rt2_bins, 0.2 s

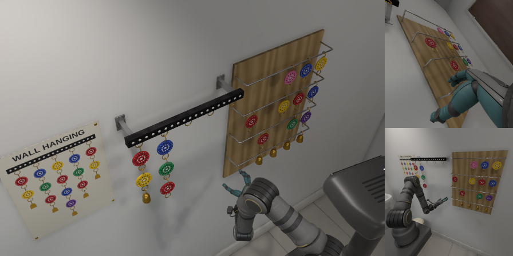R 518 -19 959, 100 0 -1, 0 -93 36, 72, tips 13 -3 104, 18 82 105, 3 81 105. Base. Camera -203 653 2167, 60 -40 -69, -55 -84 1

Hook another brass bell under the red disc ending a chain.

0 129 91 116 147 127 128 26 128 128 128 128 128 128 128 128 128 128 128 128
